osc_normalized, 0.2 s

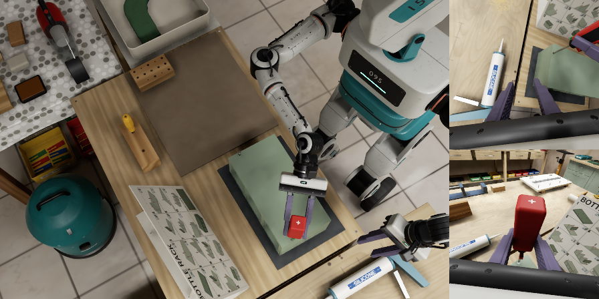R 630 163 260, 67 53 -52, 62 -79 0, 42. L 501 330 244, 34 -33 -88, 12 -92 38, 44. Base. Camera 944 314 1628, -22 -32 -92, -75 66 -5

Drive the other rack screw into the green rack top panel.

[-0.026, -0.083, 0.145, 0.009, -0.007, -0.016, 0.51, 0.000, 0.000, 0.000, 0.000, 0.000, 0.000, 0.31, 0.000, 0.000, 0.000]
